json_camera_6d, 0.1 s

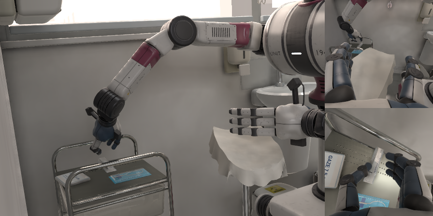R -204 135 1181, -19 65 74, 59 -52 61, 33, tips 0 -26 145, 23 24 146, 0 24 146, -23 24 146. L 239 24 837, -49 -5 87, 87 -10 49, 126, tips 0 76 145, 23 -74 147, 0 -74 147, -23 -74 147. Camera 1092, -8 -98 -18
{"right": {"position": [-0.204, 0.135, 1.181], "rotation": [-0.782, -0.555, 0.284, 0.593, -0.522, 0.613], "gripper": 0.033, "thumb": [0.000, -0.026, 0.145], "index": [0.023, 0.024, 0.146], "middle": [0.000, 0.024, 0.146], "ring": [-0.023, 0.024, 0.146]}, "left": {"position": [0.239, 0.024, 0.837], "rotation": [-0.064, -0.994, -0.089, 0.867, -0.099, 0.488], "gripper": 0.126, "thumb": [0.000, 0.076, 0.145], "index": [0.023, -0.074, 0.147], "middle": [0.000, -0.074, 0.147], "ring": [-0.023, -0.074, 0.147]}}

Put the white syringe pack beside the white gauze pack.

{"right": {"position": [-0.207, 0.158, 1.193], "rotation": [-0.782, -0.555, 0.284, 0.593, -0.521, 0.614], "gripper": 0.033, "thumb": [0.000, -0.026, 0.145], "index": [0.023, 0.024, 0.146], "middle": [0.000, 0.024, 0.146], "ring": [-0.023, 0.024, 0.146]}, "left": {"position": [0.239, 0.025, 0.837], "rotation": [-0.064, -0.994, -0.089, 0.867, -0.099, 0.488], "gripper": 0.126, "thumb": [0.000, 0.076, 0.145], "index": [0.023, -0.074, 0.147], "middle": [0.000, -0.074, 0.147], "ring": [-0.023, -0.074, 0.147]}}
